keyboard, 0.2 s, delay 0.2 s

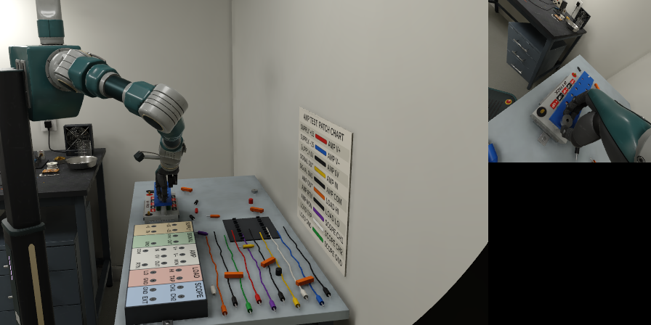R -281 537 1572, -1 100 -2, -33 1 94, 17, tips 16 31 124, 24 64 125, 7 62 125, -10 41 57, -22 41 52. Base. Camera 627, 0 26 97, 100 1 0

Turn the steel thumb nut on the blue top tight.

> e15 x15
